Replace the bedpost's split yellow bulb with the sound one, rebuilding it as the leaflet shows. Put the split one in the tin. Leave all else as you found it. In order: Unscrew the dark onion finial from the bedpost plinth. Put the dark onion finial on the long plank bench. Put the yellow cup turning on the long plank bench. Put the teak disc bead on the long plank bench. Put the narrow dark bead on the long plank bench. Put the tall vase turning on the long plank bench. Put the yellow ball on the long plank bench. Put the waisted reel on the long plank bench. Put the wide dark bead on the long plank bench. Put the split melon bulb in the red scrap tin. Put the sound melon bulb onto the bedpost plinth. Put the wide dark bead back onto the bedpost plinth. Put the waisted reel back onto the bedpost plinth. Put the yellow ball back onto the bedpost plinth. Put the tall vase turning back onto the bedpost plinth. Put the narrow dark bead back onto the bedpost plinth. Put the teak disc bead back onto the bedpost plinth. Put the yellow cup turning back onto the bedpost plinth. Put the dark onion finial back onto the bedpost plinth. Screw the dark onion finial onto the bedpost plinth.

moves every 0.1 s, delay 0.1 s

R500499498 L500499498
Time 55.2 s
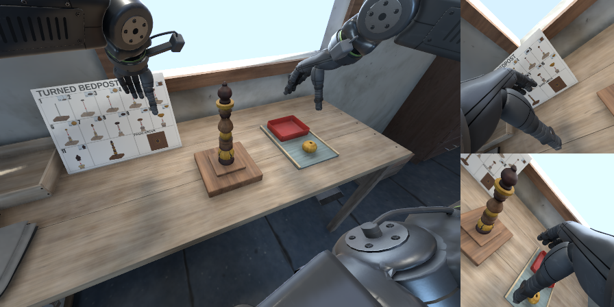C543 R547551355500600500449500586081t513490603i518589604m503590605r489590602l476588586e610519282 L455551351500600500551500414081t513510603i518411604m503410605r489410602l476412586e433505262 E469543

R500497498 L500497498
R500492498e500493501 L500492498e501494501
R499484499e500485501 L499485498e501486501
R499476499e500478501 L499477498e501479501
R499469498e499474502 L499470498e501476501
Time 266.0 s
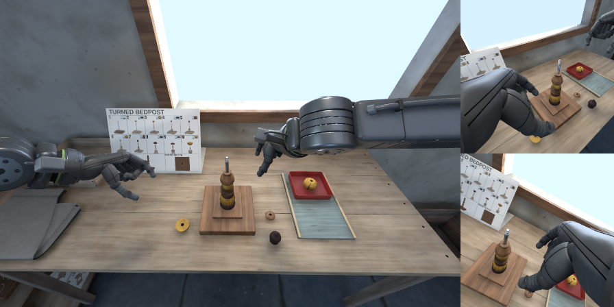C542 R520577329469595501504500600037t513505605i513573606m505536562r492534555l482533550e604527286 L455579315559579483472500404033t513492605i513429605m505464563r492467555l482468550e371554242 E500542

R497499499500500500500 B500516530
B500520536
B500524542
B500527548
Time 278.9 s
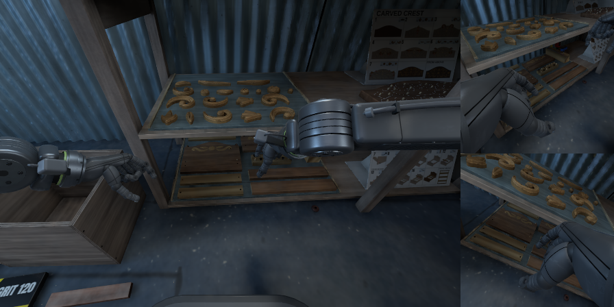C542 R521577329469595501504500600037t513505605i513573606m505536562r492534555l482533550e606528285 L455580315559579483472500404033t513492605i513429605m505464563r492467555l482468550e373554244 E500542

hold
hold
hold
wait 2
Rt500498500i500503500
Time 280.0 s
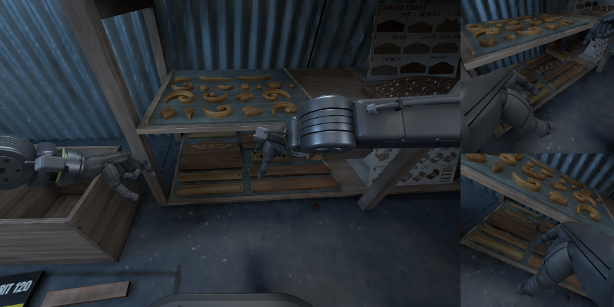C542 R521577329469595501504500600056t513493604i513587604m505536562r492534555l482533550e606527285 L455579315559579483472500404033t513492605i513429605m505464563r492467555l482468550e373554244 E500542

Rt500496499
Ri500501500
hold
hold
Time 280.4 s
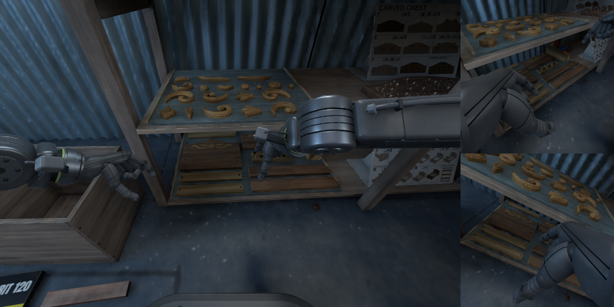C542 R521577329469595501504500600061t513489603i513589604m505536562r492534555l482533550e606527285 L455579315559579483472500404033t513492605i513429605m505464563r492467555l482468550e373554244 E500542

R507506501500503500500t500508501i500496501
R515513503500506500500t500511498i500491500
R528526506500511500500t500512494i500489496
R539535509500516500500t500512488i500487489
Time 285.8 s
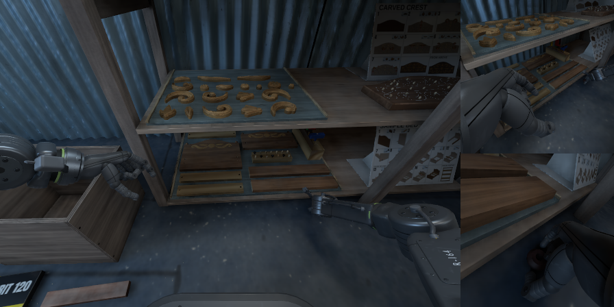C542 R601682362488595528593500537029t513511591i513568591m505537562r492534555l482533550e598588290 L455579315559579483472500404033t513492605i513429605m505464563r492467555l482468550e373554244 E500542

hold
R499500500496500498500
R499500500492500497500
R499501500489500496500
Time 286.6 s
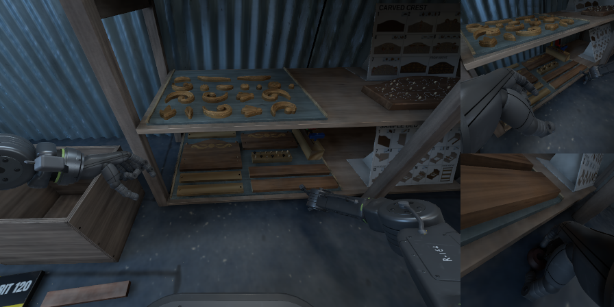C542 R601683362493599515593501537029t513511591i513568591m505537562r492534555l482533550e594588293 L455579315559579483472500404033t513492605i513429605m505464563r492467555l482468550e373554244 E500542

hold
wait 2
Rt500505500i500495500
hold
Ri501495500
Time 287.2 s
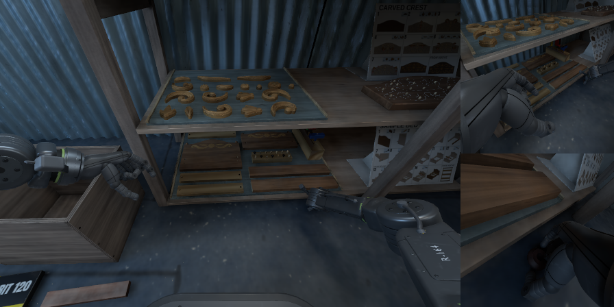C542 R601683362493599514593501537027t513511591i513566591m505537562r492534555l482533550e593588293 L455579315559579483472500404033t513492605i513429605m505464563r492467555l482468550e373554244 E500542

Rt501505500i501495500
Ri501495500
Ri500495500
Rt500503500i500495500
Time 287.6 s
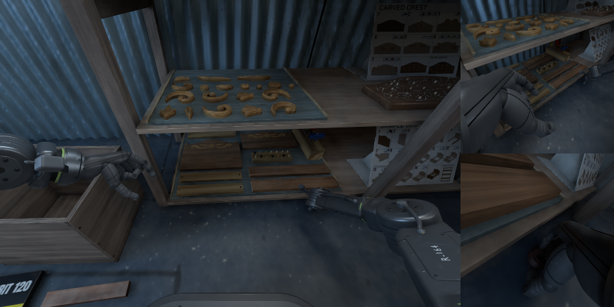C542 R601683362493599514593501537020t514515590i514560591m505537562r492534555l482533550e593588293 L455579315559579483472500404033t513492605i513429605m505464563r492467555l482468550e373554244 E500542

Rt500502500i499500500
Ri500498499m500500499
Rt500502499i501497498m500500497r500500498l501500498
Ri501496499
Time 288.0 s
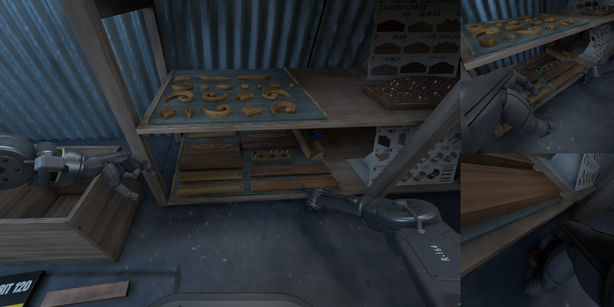C542 R601683362493599515593501537018t514516590i514558591m505537561r492534555l482533549e593588293 L455579315559579483472500404033t513492605i513429605m505464563r492467555l482468550e373554244 E500542

Rt500503499i501495499m500500497r500500497
Rm500500497l500500498
Rr500500498
Rm500500497r500500498l500500498
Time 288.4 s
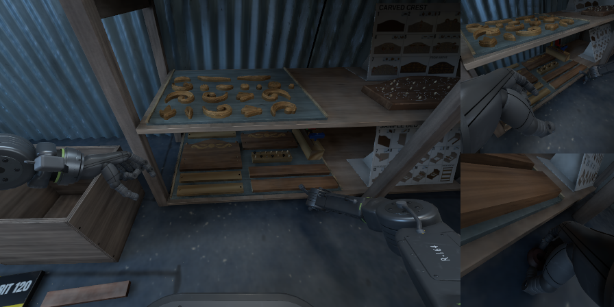C542 R601683362493599515593501537017t514517590i514558591m505537557r492533552l482533547e593588293 L455579315559579483472500404033t513492605i513429605m505464563r492467555l482468550e373554244 E500542

hold
hold
R500498500i500496499r500501499l500501499
R500495500t499501500
R500492500t499500500i500497500m500500501l500501500e503492502
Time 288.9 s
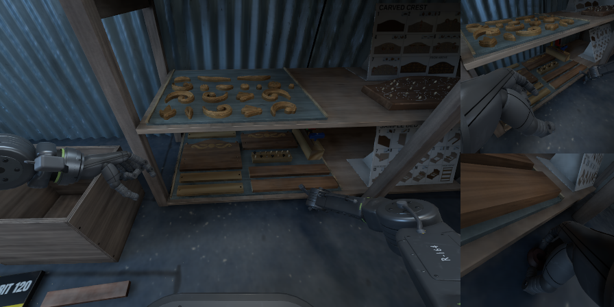C542 R601683362493599515593501537017t514517591i514558591m505537555r492534550l482534545e593588293 L455579315559579483472500404033t513492605i513429605m505464563r492467555l482468550e373554244 E500542

R500490500m500500502r499501501l500500501
R501492499
Rm500500502r500500502l500499501
Rl500500501
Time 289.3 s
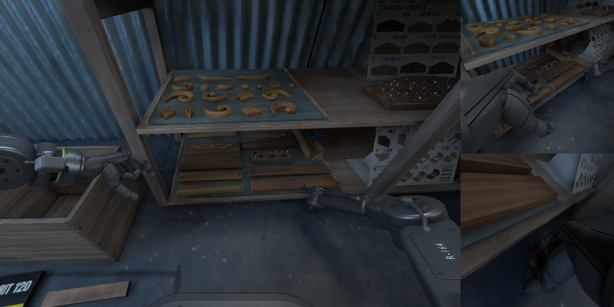C542 R601680362493599515593501537018t514517591i514558592m505537557r491535551l482534546e595585293 L455579315559579483472500404033t513492605i513429605m505464563r492467555l482468550e373554244 E500542

hold
Rt500500499m500500501r500500501l501500501
hold
Ri501498499m500500501
hold
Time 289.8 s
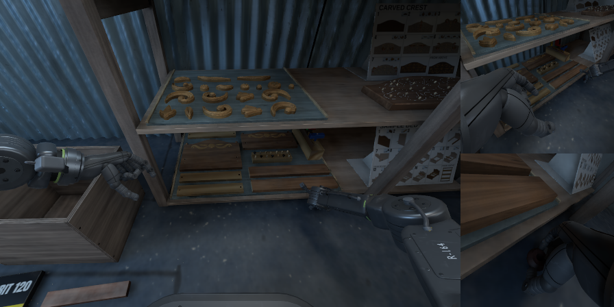C542 R601680362493599515593501537019t514516590i514558592m505537559r492534553l482533547e595585293 L455579315559579483472500404033t513492605i513429605m505464563r492467555l482468550e373554244 E500542

Ri500498499
hold
hold
hold
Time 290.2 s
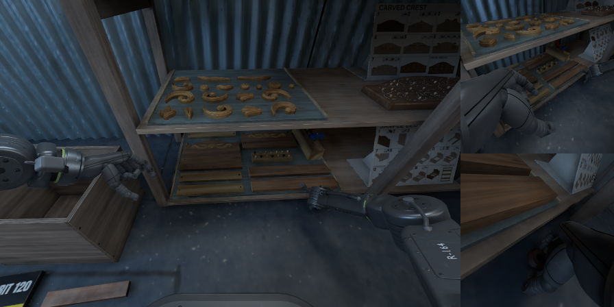C542 R601680362493599515593501537019t514516590i514558592m505537559r492534553l482533547e595585293 L455579315559579483472500404033t513492605i513429605m505464563r492467555l482468550e373554244 E500542

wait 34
R499491497
R498480492
R497463485
R494449479
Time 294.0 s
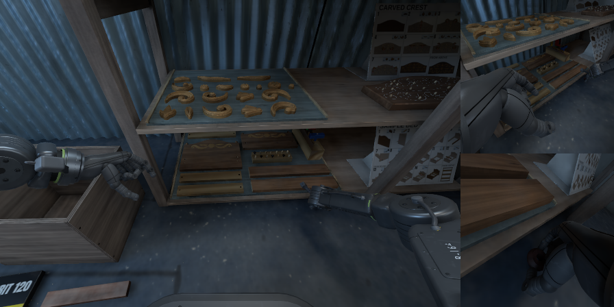C542 R600673359494599515593500537019t514516590i514558592m505537559r492534553l482533547e600581291 L455579315559579483472500404033t513492605i513429605m505464563r492467555l482468550e373554244 E500542

R489439476e537459483
R484435475500500500500e532459483
R478435475
R473438476
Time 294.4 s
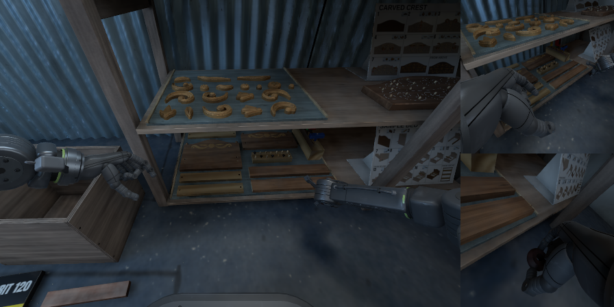C542 R596655352494599515593500537019t514516590i514558592m505537559r492534553l482533547e611568286 L455579315559579483472500404033t513492605i513429605m505464563r492467555l482468550e373554244 E500542

R471446481499495500500
R472456485499490500500
R474464489500484500500
R475469491500480500500e509485490
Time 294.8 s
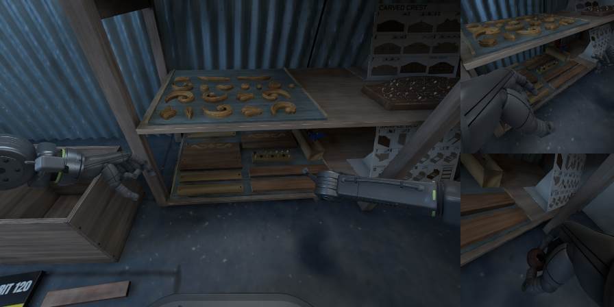C542 R586639346493599514589500545019t514516590i514558592m505537559r492534553l482533547e616561282 L455579315559579483472500404033t513492605i513429605m505464563r492467555l482468550e373554244 E500542

R472468491500478500500e507485492
R466465490500478500500e505482495
R459460488500479501500
R453455487500478501500e498477502
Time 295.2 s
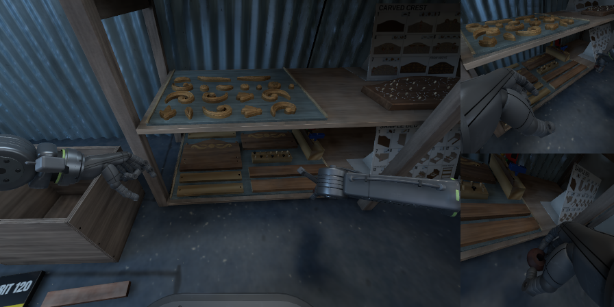C542 R574626343489599512574500568019t514516590i514558592m505537559r492534553l482533547e618556279 L455579315559579483472500404033t513492605i513429605m505464563r492467555l482468550e373554244 E500542

R450452486500478500500e496473505
R449450486500478500500e492466508
R449450486500478500500e489463509
R448449486500478501500e484458510
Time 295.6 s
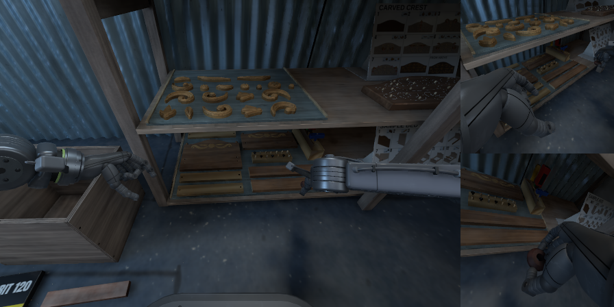C542 R559612339486599510557500582019t514516590i514558592m505537559r492534553l482533547e615546282 L455579315559579483472500404033t513492605i513429605m505464563r492467555l482468550e373554244 E500542

R449450486500478500500e483457509
R449450486500478500500e481459508
R448450486500478500500e477457507
R448449486500477501500e476458504
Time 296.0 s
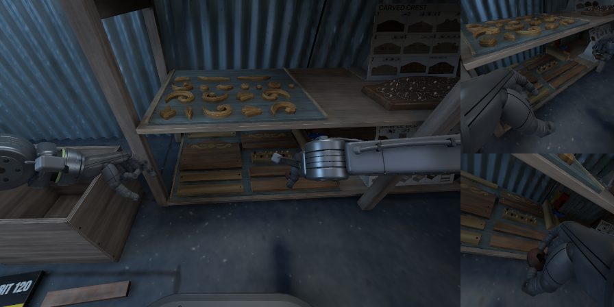C542 R539593334484599506532499595019t514516590i514558592m505537559r492534553l482533547e609532285 L455579315559579483472500404033t513492605i513429605m505464563r492467555l482468550e373554244 E500542

R448450486500478501500e476461503
R451452487500479501500
R459460489500482501500
R469469492500487501500
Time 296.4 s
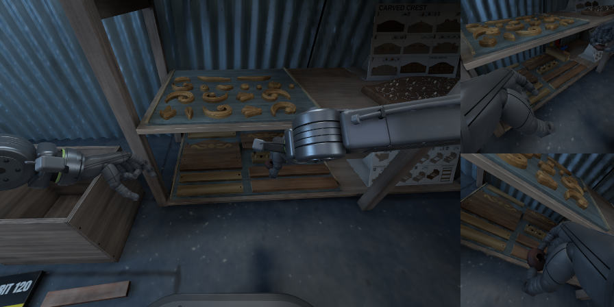C542 R524579330483599502509499600019t514516590i514558592m505537559r492534553l482533547e602521286 L455579315559579483472500404033t513492605i513429605m505464563r492467555l482468550e373554244 E500542

R481482495499492501500
hold
hold
hold
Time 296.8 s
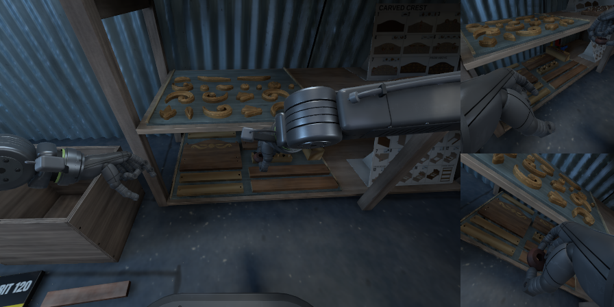C542 R521576329483598501505500600019t514516590i514558592m505537559r492534553l482533547e600519286 L455579315559579483472500404033t513492605i513429605m505464563r492467555l482468550e373554244 E500542

hold
R501497499
R501496499l500500501
R500496499m500500501r500500501
R500497500
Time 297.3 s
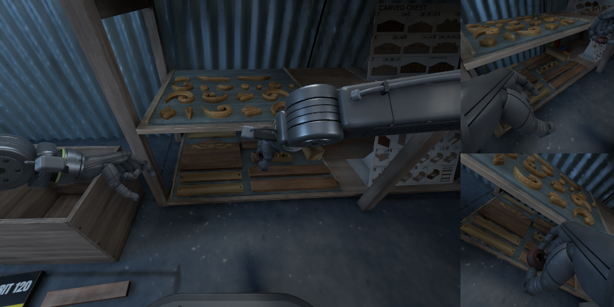C542 R521575329483598501505500600019t514516590i514558592m505537560r492534553l482533548e600518286 L455579315559579483472500404033t513492605i513429605m505464563r492467555l482468550e373554244 E500542

hold
hold
hold
Ri500499499
R501498499 L501498499
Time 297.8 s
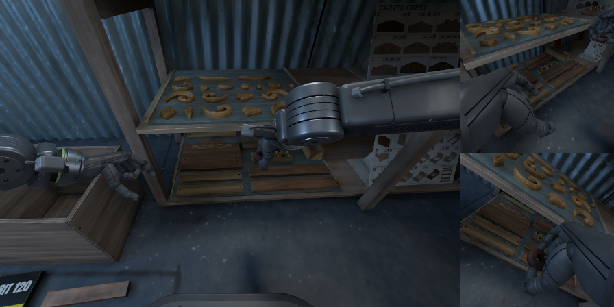C542 R521574329483598501505500600019t514516590i514558591m505537560r492534554l482533548e600518286 L455579315559579483472500404033t513492605i513429605m505464563r492467555l482468550e373554244 E500542

R501495499e499494499 L501495499e500495500
R500491500e499489500 L501491499e500491500
R500487500e499485500 L500486500e500486500
R500483500e499483501 L500483500e500483500
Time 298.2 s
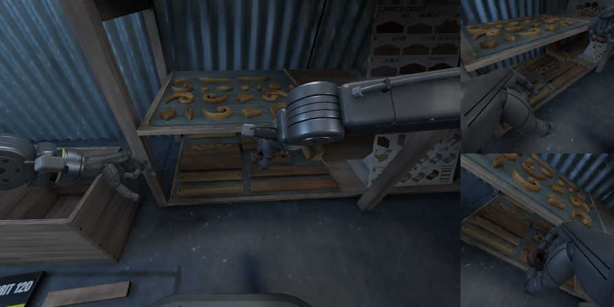C542 R521574329483598501505500600019t514516590i514558591m505537560r492534554l482533548e600518286 L455579315559579483472500404033t513492605i513429605m505464563r492467555l482468550e373554244 E500542

R500478499e500479500 L500478500e500479500
R500474499e500476500 L500474499e500476501
R501471499e500473499 L500471499e500474501
R501467500e500472499 L500467500e500473501
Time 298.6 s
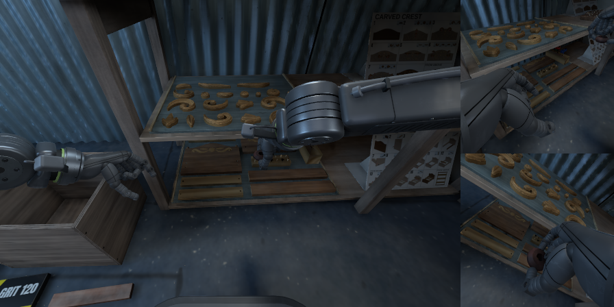C542 R521574329483598501505500600019t514516590i514558591m505537560r492534554l482533548e600519285 L455578315559579483472500404033t513492605i513429605m505464563r492467555l482468550e373555244 E500542

R501468500e500472499 L501468500e500472501
R500469500e500472500 L501469500e500472501
R500472499e500473500 L501472499e500472500
R500473499e500473501 L500473499e500473500
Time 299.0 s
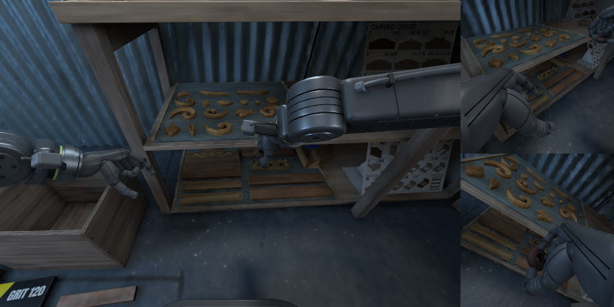C542 R521573329483598501505500600019t514516590i514558591m505537560r492534554l482533548e600518285 L455577315559579483472500404033t513492605i513429605m505464563r492467555l482468550e373555244 E500542

R500473499e500473500 L500473499e500473500
R501472500e500473500 L500472499e500473500
R501473500e500473500 L500473500e500473500
R501472500e500473500 L500472500e500473501
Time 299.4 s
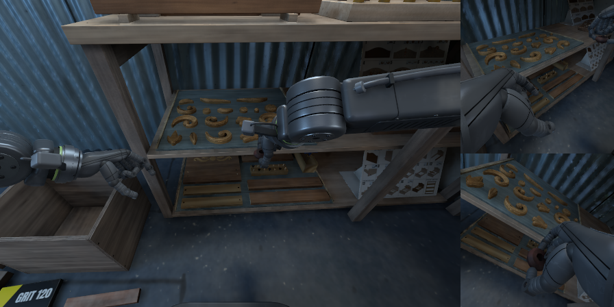C542 R521573329483598501505500600019t514516590i514558591m505537560r492534554l482533548e600517285 L455577315559579483472500404033t513492605i513429605m505464563r492467555l482468550e373554244 E500542

R500473499e500474501 L501473500e500473501
R500472499e500473500 L501472499e500473501
R500473499e500473501 L501472499e500473500
R500473500e500473501 L500473499e500473500
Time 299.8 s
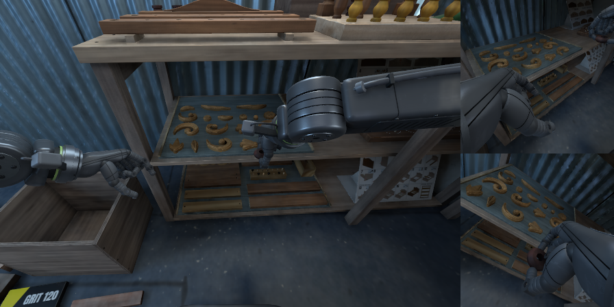C542 R521573329483598501505500600019t514516590i514558591m505537560r492534554l482533548e600518285 L455577315559579483472500404033t513492605i513429605m505464563r492467555l482468550e373555244 E500542

R501472500e500473500 L500472499e500473500
R501472500e500473500 L500472499e500473501
R501472499e500473500 L501472500e500473501
R500473499e500473501 L501473500e500473501
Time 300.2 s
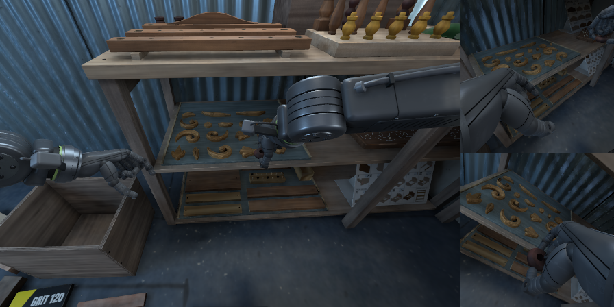C542 R521573329483598501505500600019t514516590i514558591m505537560r492534554l482533548e600517285 L455577315559579483472500404033t513492605i513429605m505464563r492467555l482468550e373553244 E500542

R500473499e500473501 L501473500e500473501
R500472499e500473500 L500472499e500473500
R501472499e500473500 L500472499e500473500
R501472499e500473500 L500472499e500473500
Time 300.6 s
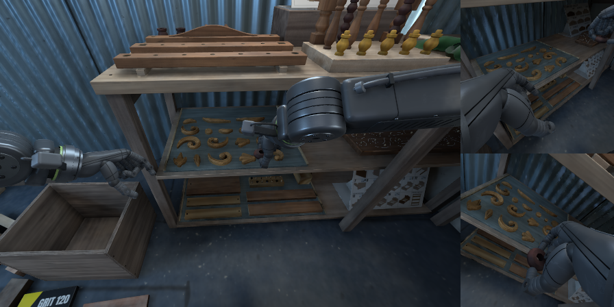C542 R521573329483598501505500600019t514516590i514558591m505537560r492534554l482533548e600518285 L455577315559579483472500404033t513492605i513429605m505464563r492467555l482468550e373555244 E500542

R501473500e500473501 L500473499e500473501
R500472500e500473501 L501472499e500473501
R500473499e500473501 L501473499e500473501
R500472499e500473501 L501472499e500473501
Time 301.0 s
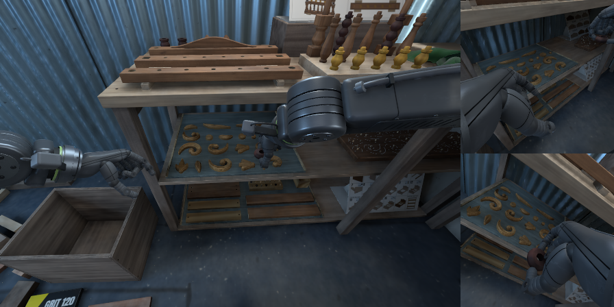C542 R521573329483598501505500600019t514516590i514558591m505537560r492534554l482533548e600517285 L455578315559579483472500404033t513492605i513429605m505464563r492467555l482468550e373554244 E500542

R501472499e500473500 L500472500e500473501
R501473499e500473501 L500473500e500473501
R501472499e500473500 L500472499e500472501
R500472499e500473501 L501472499e500472501
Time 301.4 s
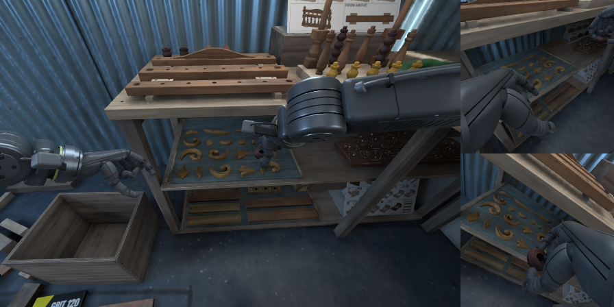C542 R521573329483598501505500600019t514516590i514558591m505537560r492534554l482533548e600517285 L455578315559579483472500404033t513492605i513429605m505464563r492467555l482468550e373554244 E500542

R500471499e500472500 L501471499e500472501
R500472500e499472500 L501471499e500472501
R501472500e500472500 L500472499e500473501
R501472499e500473500 L500472499e500473501
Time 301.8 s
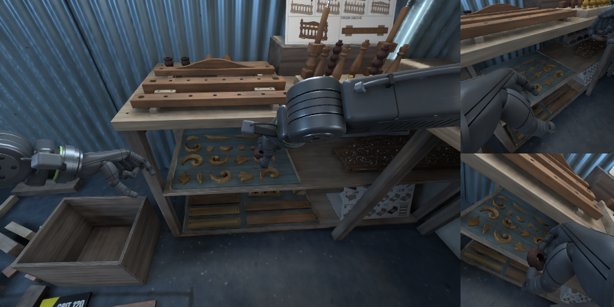C542 R521573329483598501505500600019t514516590i514558591m505537560r492534554l482533548e600518285 L455578315559579483472500404033t513492605i513429605m505464563r492467555l482468550e373555244 E500542

R501473499e500474500 L500473499e500473501
R501473499e500474501 L501473499e500473501
R500474499e500473501 L501473499e500473501
R500475499e499474501 L501475500e500473501
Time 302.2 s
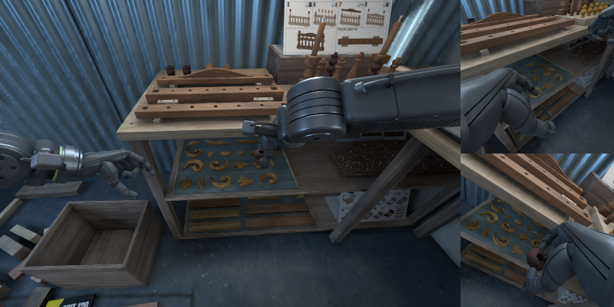C542 R521573329483598501505500600019t514516590i514558591m505537560r492534554l482533548e600517285 L455578315559579483472500404033t513492605i513429605m505464563r492467555l482468550e373554244 E500542

R500478499e499475502 L501478500e500474500
R501482499e500479502 L500482499e500478500
R501486499e500484501 L500486499e500483500
R501490499 L500490499e500490500
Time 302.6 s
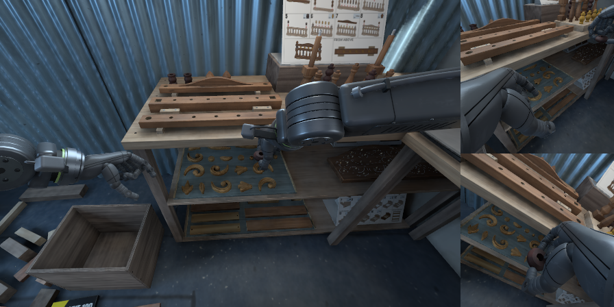C542 R521575329483598501505500600019t514516590i514558591m505537560r492534554l482533548e600518285 L455579315559579483472500404033t513492605i513429605m505464563r492467555l482468550e373554243 E500542

hold
hold
hold
L501498499
hold
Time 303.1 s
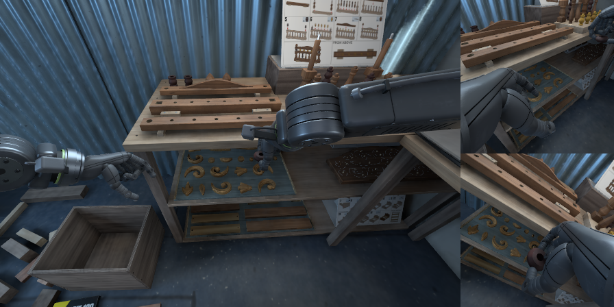C542 R521574329483598501505500600019t514516590i514558591m505537560r492534554l482533548e600518285 L455579315559579483472500404033t513492605i513429605m505464563r492467555l482468550e373554243 E500542

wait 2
R500498499 L501498499
R500495499e500496501 L501495499e500496501
R500491499e500491501 L501490499e500491501
R501485499e500486501 L500485499e500485501
R501481499e500481501 L500481499e500481501
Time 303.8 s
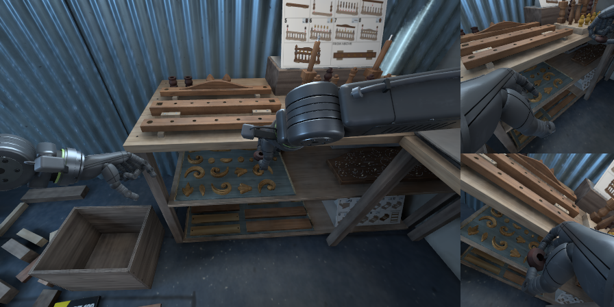C542 R521574329483598501505500600019t514516590i514558591m505537560r492534554l482533548e600518285 L455579314559579483472500404033t513492605i513429605m505464563r492467555l482468550e373554243 E500542

R501476499e500477500 L500476499e500477501
R501471499e500474500 L501471500e500474502
R501466499e500471499 L501466499e500472502
R501467499e500471499 L501467499e500472502
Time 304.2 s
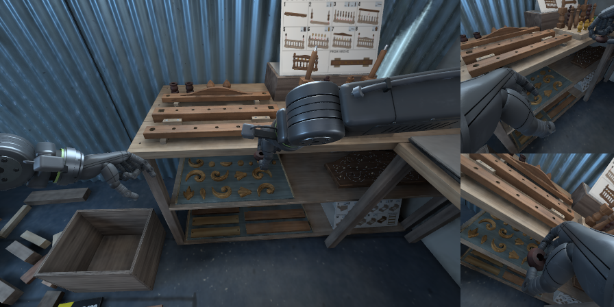C542 R521573329483598501505500600019t514516590i514558591m505537560r492534554l482533548e600518285 L455578315559579483472500404033t513492605i513429605m505464563r492467555l482468550e373554243 E500542

R501470499e500472500 L501469499e500472501
R500470500e499472500 L501471499e500472501
R500471500e499472500 L500471499e500472501
R500472499e499473501 L500473499e500473501
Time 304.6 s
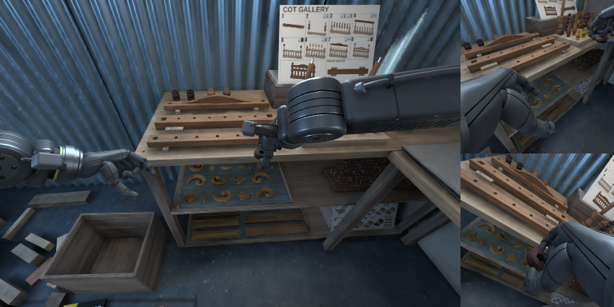C542 R521573329483598501505500600019t514516590i514558591m505537560r492534554l482533548e600518285 L455578315559579483472500404033t513492605i513429605m505464563r492467555l482468550e373555244 E500542

R501473499e500474500 L500472499e500473501
R501473499e500474501 L501473499e500473501
R501472499e500473500 L501472499e500473501
R501473499e500473500 L501472499e500473501
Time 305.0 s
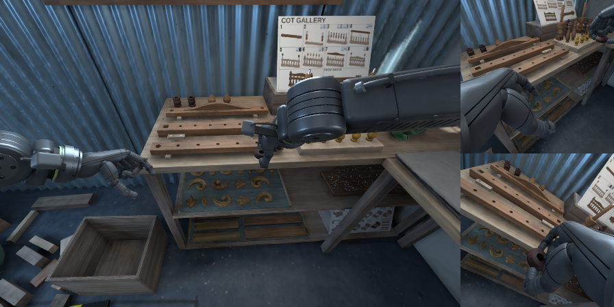C542 R521573329483598501505500600019t514516590i514558591m505537560r492534554l482533548e600518285 L455578315559579483472500404033t513492605i513429605m505464563r492467555l482468550e373555243 E500542

R501473499e500474501 L501473499e500473501
R501472499e500473501 L501472499e500473501
R501472499e500473501 L501472499e500473501
R501471499e500472500 L501471499e500473501
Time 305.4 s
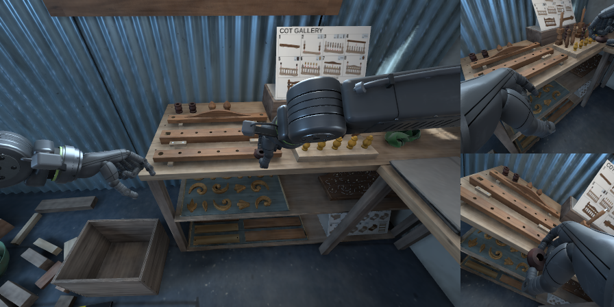C542 R521573329483598501505500600019t514516590i514558591m505537560r492534554l482533548e600517285 L455578315559579483472500404033t513492605i513429605m505464563r492467555l482468550e373554243 E500542

R501472499e499473500 L500472499e500473501
R500473499e499473501 L500473499e500473501
R500473499e499473501 L500473499e500473501
R500472499e500473501 L501472499e500473501
